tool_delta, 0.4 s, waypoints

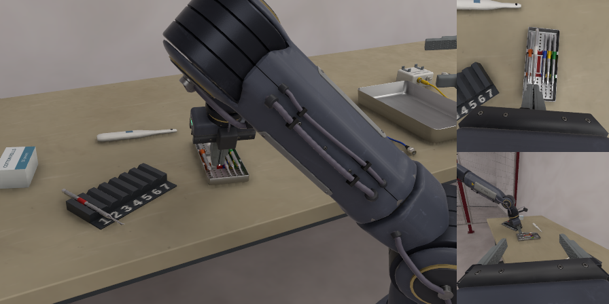R 374 258 854, -98 13 15, 12 -25 96, 110. L -6 455 842, -9 92 38, 97 0 23, 1. Camera 1349, 1 46 89, 100 -3 0

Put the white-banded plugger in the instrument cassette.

R500500500500500500500 L494500514500500500499
